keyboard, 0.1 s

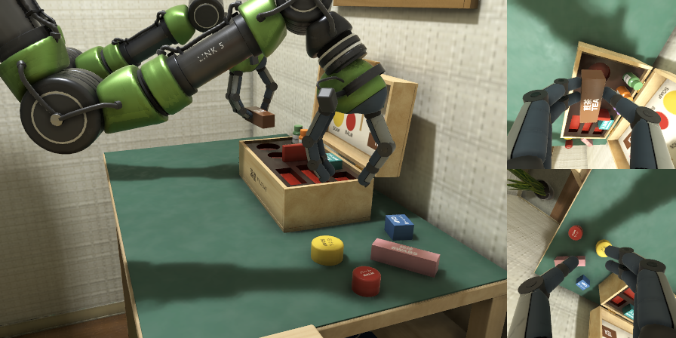R 128 226 609, 0 100 0, -88 0 48, 37, tips 0 -27 145, 12 27 147, -12 27 146. L 3 229 1019, 16 99 -2, 88 -13 46, 26, tips 0 22 145, 12 -21 147, -12 -21 146. Base. Camera 397, 0 34 94, 100 0 0

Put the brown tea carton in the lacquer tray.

R> x1 L> d3 s13 e1 x15
